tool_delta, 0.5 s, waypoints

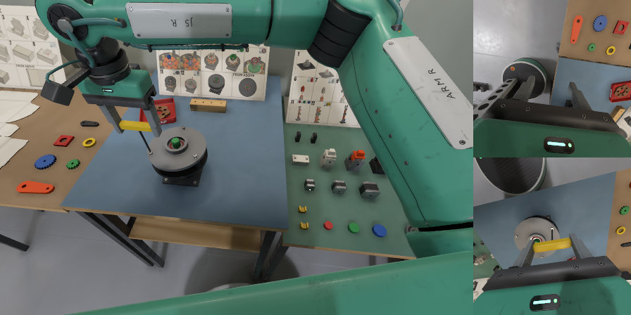R -206 298 327, 1 100 1, -99 0 13, 71. L -439 251 213, 0 100 0, 13 0 99, 70. Base. Camera 487, 0 77 64, 100 0 0

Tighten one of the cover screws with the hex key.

R500499501500500365490 L500500500 B500500500
